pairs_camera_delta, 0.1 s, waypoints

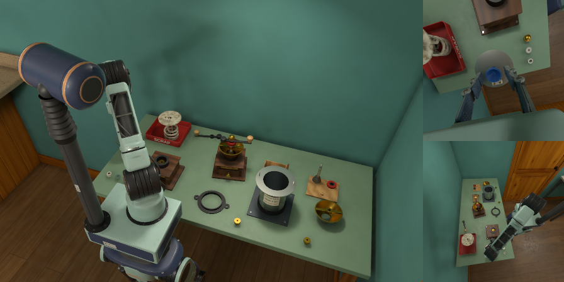R -409 -53 1663, 7 75 65, -34 63 -70, 58. Base. Camera 1274, 1 -73 -68

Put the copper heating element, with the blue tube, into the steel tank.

position x=-24 y=+7 z=+20 rotation rx=+1.0 ry=-2.2 rz=+2.4 | base forward=+0 left=-1 turn_left=+0.0
